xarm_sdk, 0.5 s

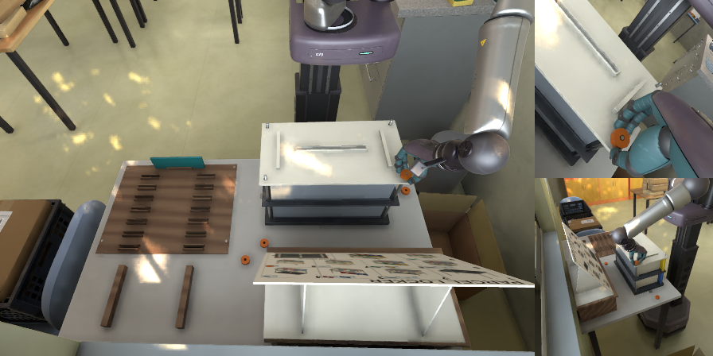R 414 188 254, 0 0 -100, -95 -30 0, 25, tips 14 26 125, 25 65 125, 6 66 125, -10 43 56, -22 42 51. Base. Camera 887 -115 917, -57 -7 -82, -3 100 -6
arm.set_servo_cartesian([414.1, 187.5, 254.5, 179.9, 0.0, -72.3])
arm.set_gripper_position(217)
arm.move_thumb(14.1, 26.1, 124.5)
arm.move_index(24.9, 65.0, 125.4)
arm.move_middle(5.8, 66.3, 125.2)
arm.move_ring(-10.0, 42.9, 55.8)
arm.move_little(-21.8, 41.7, 50.7)
base.move(0.0, 0.0, 0.0)

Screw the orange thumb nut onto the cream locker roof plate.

arm.set_servo_cartesian([413.5, 187.3, 254.4, 180.0, 0.3, -11.9])
arm.set_gripper_position(284)
arm.move_thumb(14.9, 23.1, 124.5)
arm.move_index(23.9, 71.1, 125.4)
arm.move_middle(5.8, 70.8, 125.2)
arm.move_ring(-9.9, 40.3, 63.6)
arm.move_little(-20.9, 39.2, 57.4)
